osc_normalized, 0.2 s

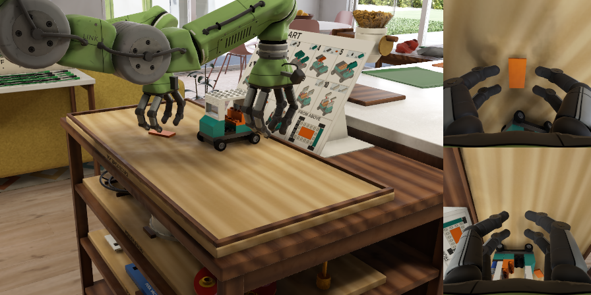R 592 -178 103, 0 0 -100, -100 -4 0, 26, tips 19 -21 147, 18 21 147, -18 20 146, -18 -21 147. L 486 130 39, 0 0 -100, 88 48 0, 55, tips 19 35 135, 18 -35 136, -18 -35 135, -18 36 135. Base. Camera -14 -950 404, 50 80 -34, 85 -53 1

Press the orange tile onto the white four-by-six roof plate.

[0.000, 0.000, 0.000, 0.000, 0.000, 0.000, 0.59, 0.000, 0.000, 0.000, 0.000, 0.000, 0.000, 0.000, 0.000, 0.000, 0.000, 0.000, 0.000, 0.002, -0.001, -0.016, 0.000, 0.000, 0.000, 0.13, 0.000, 0.000, 0.000, 0.000, 0.000, 0.000, 0.000, 0.000, 0.000, 0.000, 0.000, 0.000, 0.000, 0.000, 0.000]
